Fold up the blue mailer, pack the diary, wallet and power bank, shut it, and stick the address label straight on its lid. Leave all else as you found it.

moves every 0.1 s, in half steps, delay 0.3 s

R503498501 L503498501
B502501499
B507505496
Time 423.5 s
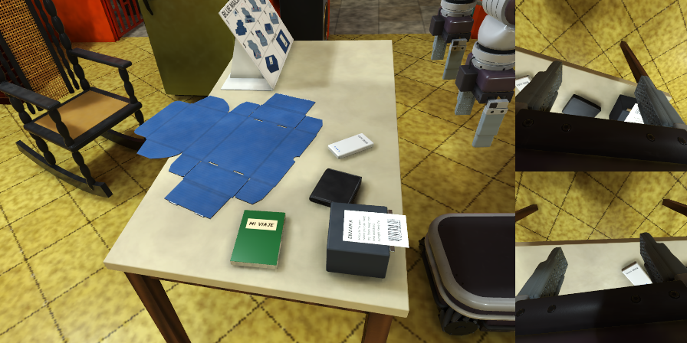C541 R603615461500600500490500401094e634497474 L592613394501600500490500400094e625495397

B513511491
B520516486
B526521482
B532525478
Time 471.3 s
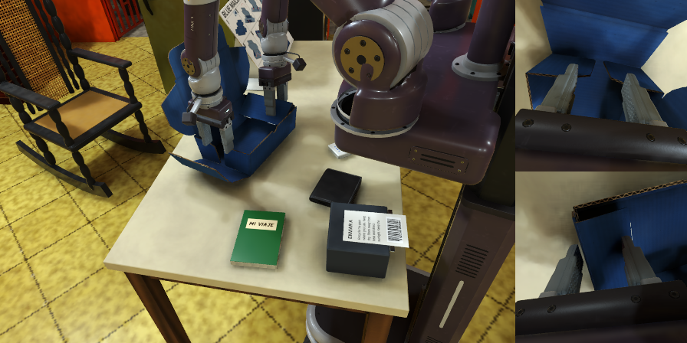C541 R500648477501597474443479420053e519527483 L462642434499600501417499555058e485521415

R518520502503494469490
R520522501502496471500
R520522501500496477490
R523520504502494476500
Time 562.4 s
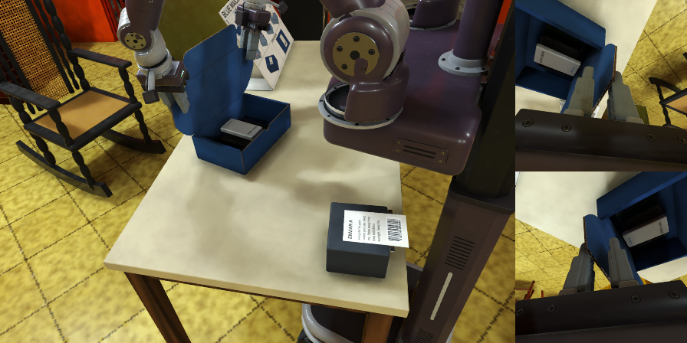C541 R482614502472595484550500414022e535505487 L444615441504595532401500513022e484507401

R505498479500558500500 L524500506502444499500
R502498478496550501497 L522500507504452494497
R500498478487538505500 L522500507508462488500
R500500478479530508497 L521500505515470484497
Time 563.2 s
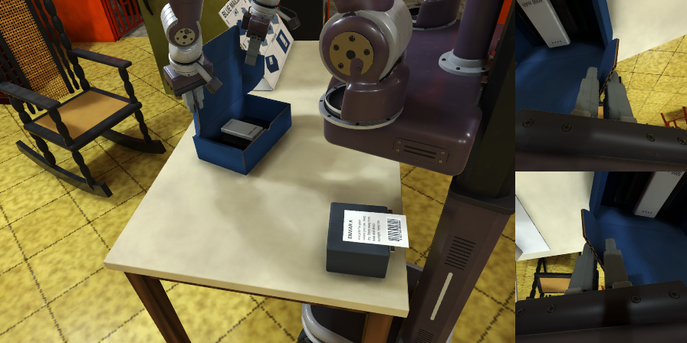C541 R484615494464593498480490403014e538502479 L453615442488593535418510444013e492504401

R498500484477526517500 L514500508525476486500
R498500484477524519500 L514500508527474488508
R499498485478526521508 L512500508530474489500
R503502486485520523500 L514502503526482495508
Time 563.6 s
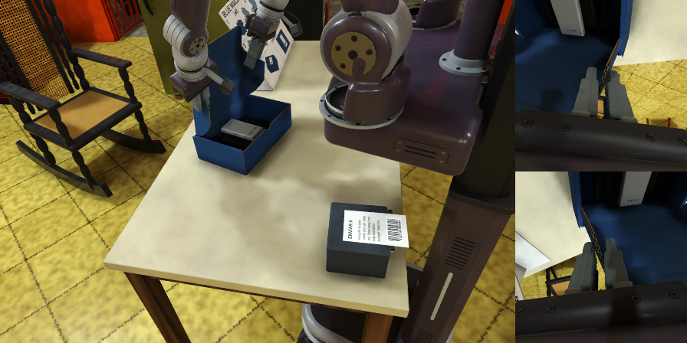C541 R484615490453588492464473411015e542505479 L456616444489588547431528433015e495506398

R513508482493508522508 L521508494520492503500
R523512481501498519500 L525514486516500509508
R525516480503496518508e514514497 L527516486514502510500e507524485
R523518481502496516500e496512506 L525520486514504508500e495522491
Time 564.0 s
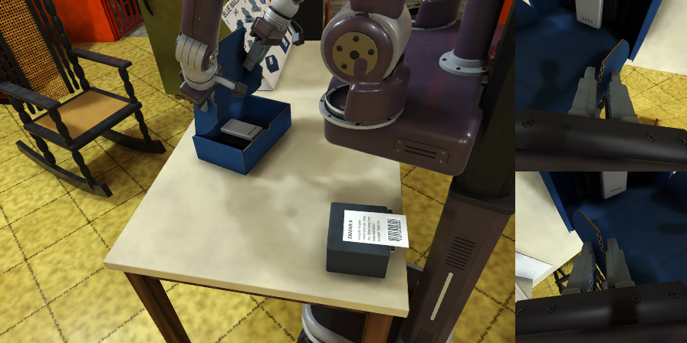C541 R484615488439579493456458421018e549510476 L458616445483578560443542429018e500511394

R520522484501494515500e489510511 L523522487514506508500e487522494
R520524484499494513500 L523524487513506506500e479524495
R518526485499492513508 L522526490512506504500
R516528486496492512500e496522512 L518528491510508503500e471530498
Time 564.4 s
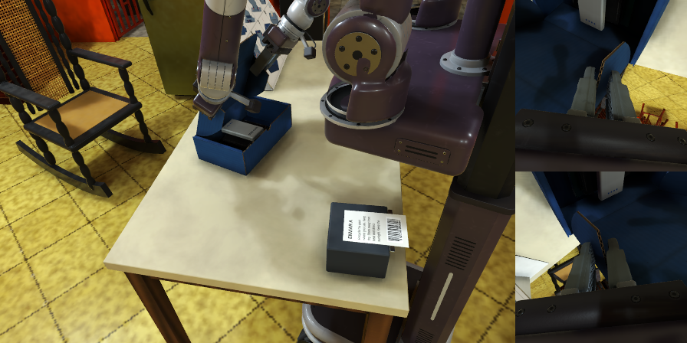C541 R489618484429570495462456418020e550514476 L463619442478570568439544434018e501516391

R514528486495492510500 L517528494509510501500
R512530487495490508508 L515530494508510499500
R511530489494488507500 L513530495509510496500
R511530489491488505500 L515530494509512495500
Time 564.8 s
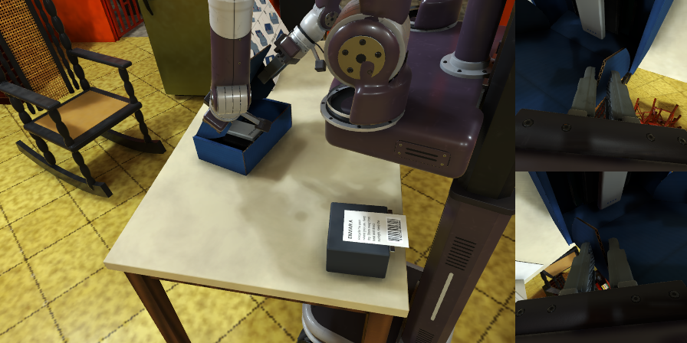C541 R493623482423564493470454416021e550520478 L467624439477563574434546441018e496521390

R511528489491486504508 L513530495507512495508
R510522492493488503500 L509524496504510494500e461526498
R503512497494494502508
R501504497e507508502 L503504501501504497508e485504501
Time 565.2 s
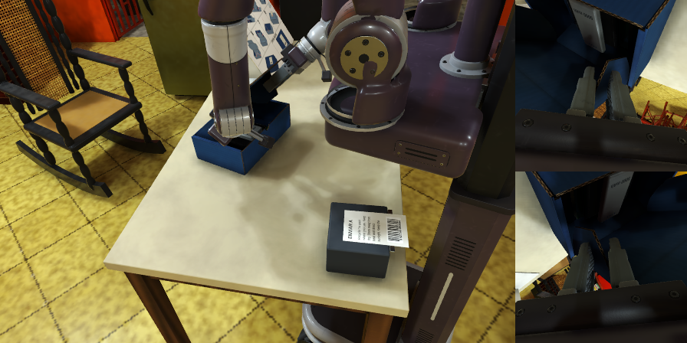C541 R495629480421559485479450416024e549528483 L470630438483559579430550448019e492529388

Le493504498
hold
hold
L501500502
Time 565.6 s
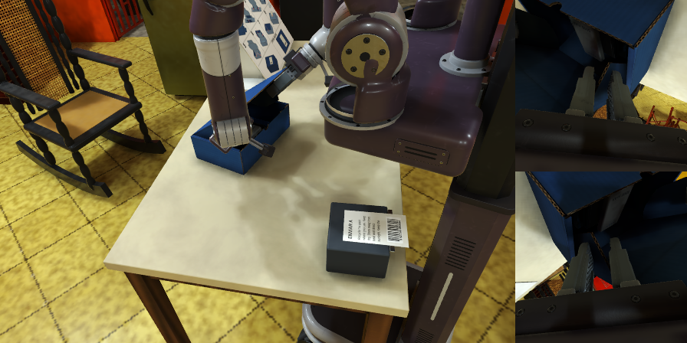C541 R496632479421558482482449416024e550530484 L471632437486558580430551451020e488530388

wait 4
R498498501
hold
hold
hold
